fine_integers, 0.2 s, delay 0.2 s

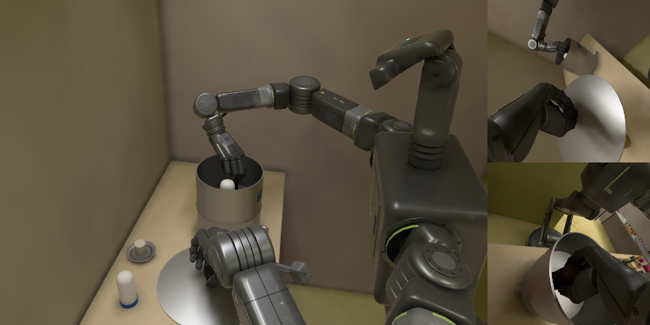R 476 -271 205, 1 1 -100, -86 50 0, 34, tips 16 22 124, 22 72 125, 3 70 125, -12 66 121, -28 68 109. L 393 205 307, 34 -1 -94, -20 98 -9, 18, tips 13 -32 124, 21 -64 125, 4 -66 125, -12 -60 122, -28 -63 110. Base. Camera 255 658 854, 16 -83 -54, -97 -22 4
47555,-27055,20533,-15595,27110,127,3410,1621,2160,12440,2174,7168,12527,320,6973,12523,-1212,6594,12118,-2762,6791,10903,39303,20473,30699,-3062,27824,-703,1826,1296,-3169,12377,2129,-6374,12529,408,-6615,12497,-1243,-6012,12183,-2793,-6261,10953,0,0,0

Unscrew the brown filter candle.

47644,-27310,20561,-24960,18972,-65,1910,2209,6675,10339,2022,4668,11731,419,5696,12026,-1214,6587,12121,-2755,6776,10901,39192,20495,30789,-3057,27811,-691,341,1417,-4189,12087,2080,-5449,12252,423,-6318,12368,-1241,-6017,12180,-2786,-6267,10951,-15,-7,-5
